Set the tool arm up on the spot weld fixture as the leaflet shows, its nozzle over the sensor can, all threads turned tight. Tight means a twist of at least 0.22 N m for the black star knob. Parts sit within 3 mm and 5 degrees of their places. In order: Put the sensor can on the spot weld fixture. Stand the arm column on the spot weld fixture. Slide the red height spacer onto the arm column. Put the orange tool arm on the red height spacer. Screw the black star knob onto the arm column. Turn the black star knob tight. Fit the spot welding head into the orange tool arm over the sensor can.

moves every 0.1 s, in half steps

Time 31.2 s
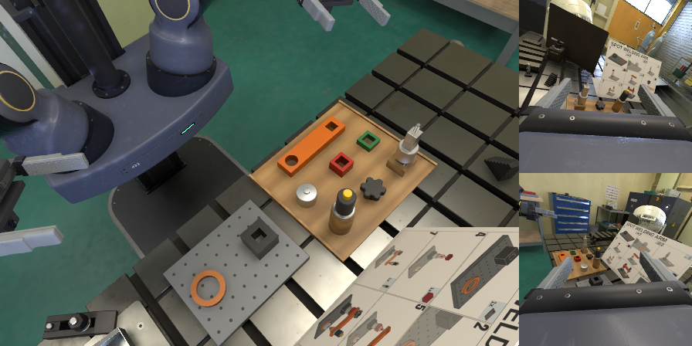C558 R435587302599507514516473405110e354521335 L531598382541507409414469459110e476522441

R498500501 L498498501500500500460
L493504492504502499460
L483510474512506498460
L473520454520510496500
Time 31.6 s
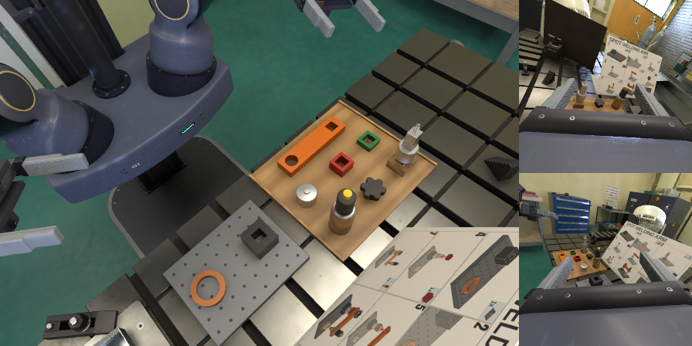C558 R435587302599507514516473405110e354521335 L529599378539512409413472460090e475522441

L464528438527514493471
L461536430532518494500
L459538431532520494500
L461542430532520494500
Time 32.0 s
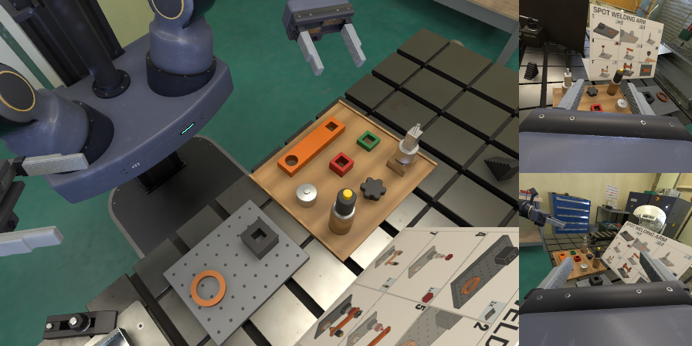C558 R435587302599507514516473405110e354521335 L521607364528530409407484466068e473521441

L462544434530520495500
L462546432530522495500
L462550434530524495500
L465554438528524495500
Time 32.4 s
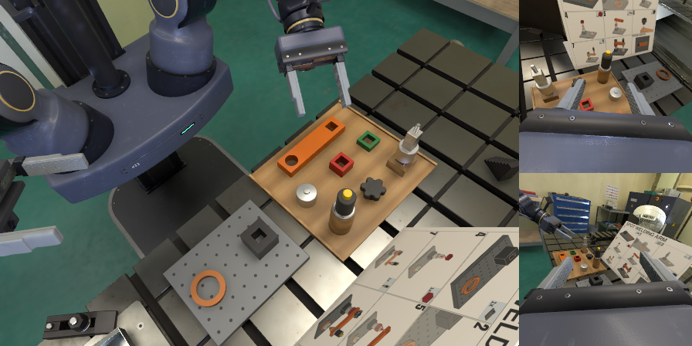C558 R435587302599507514516473405110e354521335 L514617350515548414402494479068e480523437

L469558441528526495500
L470560445526526496500
L474560452523524495500
L482556462522522495500
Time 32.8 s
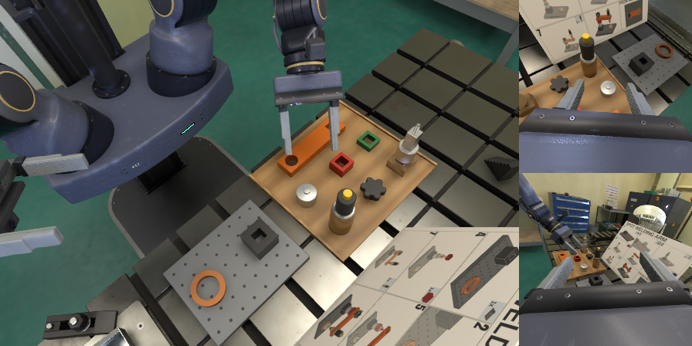C558 R435587302599507514516473405110e354521335 L508630338502563422400499497068e491526425

L487552471518520498500
R499498503 L490540480513514500500
L492530488508510499500
L496516495506506498500
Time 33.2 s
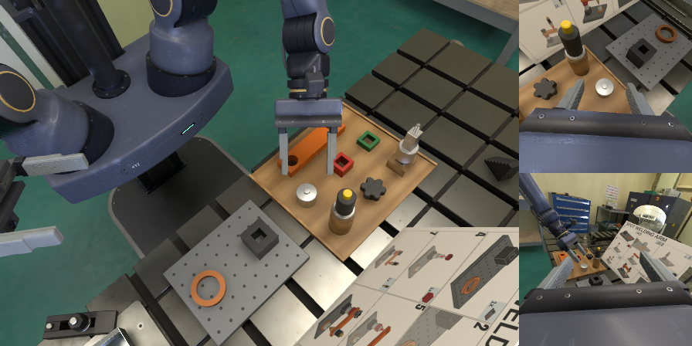C558 R435587302599507514516473405110e354521336 L506638334495570428400500507068e497531417

hold
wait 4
L499498503
hold
hold
